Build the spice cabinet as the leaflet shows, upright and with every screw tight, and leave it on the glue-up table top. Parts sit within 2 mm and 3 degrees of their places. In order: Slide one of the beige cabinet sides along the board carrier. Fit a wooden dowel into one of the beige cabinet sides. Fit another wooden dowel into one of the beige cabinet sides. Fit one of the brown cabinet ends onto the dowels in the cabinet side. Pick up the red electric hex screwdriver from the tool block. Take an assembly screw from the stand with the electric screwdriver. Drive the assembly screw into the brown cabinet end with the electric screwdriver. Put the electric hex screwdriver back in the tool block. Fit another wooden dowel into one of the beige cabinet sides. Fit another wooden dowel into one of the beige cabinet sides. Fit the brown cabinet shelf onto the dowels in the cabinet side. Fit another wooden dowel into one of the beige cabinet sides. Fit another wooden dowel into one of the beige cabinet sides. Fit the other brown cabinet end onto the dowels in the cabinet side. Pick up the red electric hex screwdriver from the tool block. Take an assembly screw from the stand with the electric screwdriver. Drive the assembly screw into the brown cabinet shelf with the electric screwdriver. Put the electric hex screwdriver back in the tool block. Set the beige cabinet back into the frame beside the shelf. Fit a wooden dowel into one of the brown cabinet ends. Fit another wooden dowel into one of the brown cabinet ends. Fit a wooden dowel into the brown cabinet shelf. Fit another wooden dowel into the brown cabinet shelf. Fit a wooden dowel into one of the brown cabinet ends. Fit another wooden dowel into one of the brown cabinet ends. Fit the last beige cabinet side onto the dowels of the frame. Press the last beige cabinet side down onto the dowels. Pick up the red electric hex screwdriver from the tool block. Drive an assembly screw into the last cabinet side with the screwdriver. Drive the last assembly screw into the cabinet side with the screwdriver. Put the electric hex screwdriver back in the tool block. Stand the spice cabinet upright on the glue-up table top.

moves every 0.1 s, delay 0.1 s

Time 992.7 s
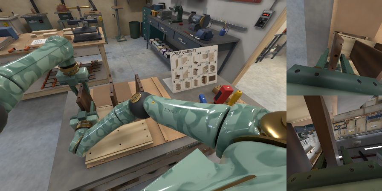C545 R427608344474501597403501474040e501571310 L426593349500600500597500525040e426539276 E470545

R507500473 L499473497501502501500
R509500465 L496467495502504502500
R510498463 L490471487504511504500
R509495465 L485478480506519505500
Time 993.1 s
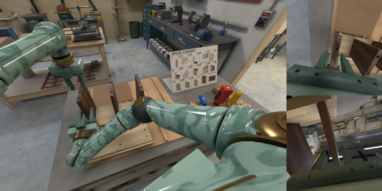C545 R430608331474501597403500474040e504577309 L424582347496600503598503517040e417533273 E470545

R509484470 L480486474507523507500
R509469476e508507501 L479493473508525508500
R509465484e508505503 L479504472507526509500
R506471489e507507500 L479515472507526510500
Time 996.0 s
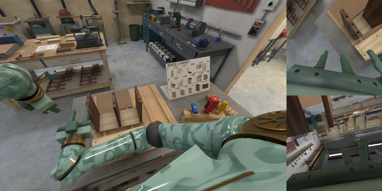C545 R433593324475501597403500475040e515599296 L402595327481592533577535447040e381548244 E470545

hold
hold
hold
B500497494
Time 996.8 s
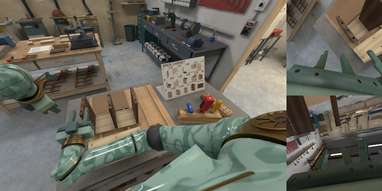C545 R433593323475501597403500475040e519599297 L403595328482592534577535447040e385547248 E470545

B497458433
B497456430
B497457430
B497462437
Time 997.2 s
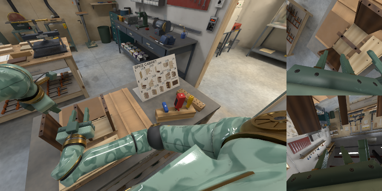C545 R433593323474501597403501474040e515599296 L403595327481592533577535447040e382547244 E470545

B498467446
B499475459
B499485476
hold
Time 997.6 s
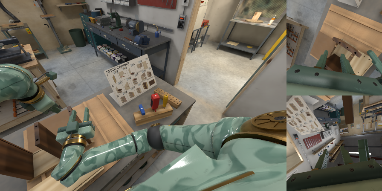C545 R432593323474501596404500474040e515599296 L402594327481592533577535447040e381547244 E470545

hold
hold
hold
hold
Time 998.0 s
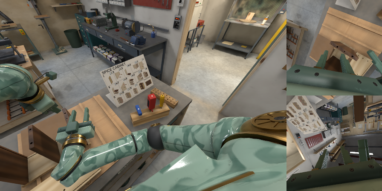C545 R433593323474501596404501474040e516599297 L403595328481592534577535447040e382547245 E470545

hold
hold
hold
hold
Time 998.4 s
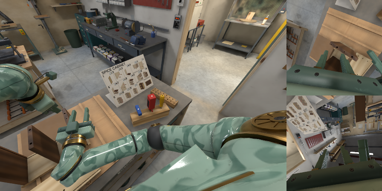C545 R433593323474501597403500474040e515599296 L403595327481592534577535447040e381547244 E470545

hold
R510502505495502503500
R519504511488504506500
R530507518481505510500
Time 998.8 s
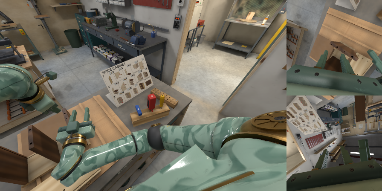C545 R435594325475505597403496476040e518601296 L403595327481592534577535447040e381547244 E470545

R538510523476507513540
R542511524474509514500
R542510524474509514500
R542510524474510514500e521511490
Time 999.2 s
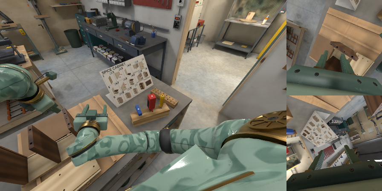C545 R451598334481535592404472491080e530607294 L402595327481592534577535447040e381547244 E470545

R542510523473512513500e514510488
R543510523474513512500e505508484
R543509524474514511500e496506481
R542508523475516509500e484501482
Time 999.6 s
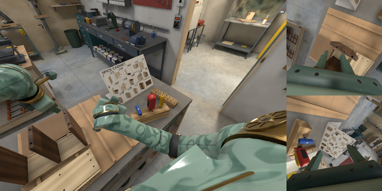C545 R469603345486565575413456521080e533610287 L403594327481592534577535447040e381547244 E470545

R540508521477517507500
R525506512485511504500
hold
R501500500
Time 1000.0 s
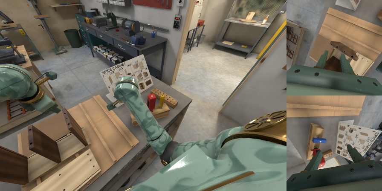C545 R483606352491582557423458548080e527610284 L402595327481592534577535447040e381547244 E470545

hold
hold
hold
hold
R499499500
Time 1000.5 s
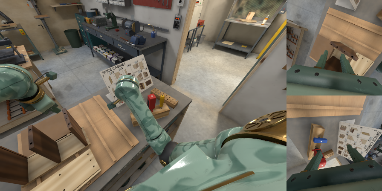C545 R482606352491582557423458548080e526610284 L403595327481592534577535447040e381547244 E470545

hold
hold
hold
Re506500507
Re517499520
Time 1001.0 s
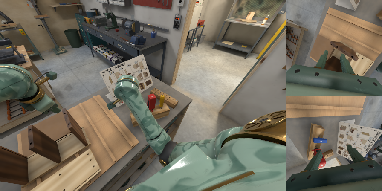C545 R482606352491582557423458548080e527610285 L403595327481592534577535447040e381547244 E470545

Re525497530
Re528493535
Re528489536
Re528485537
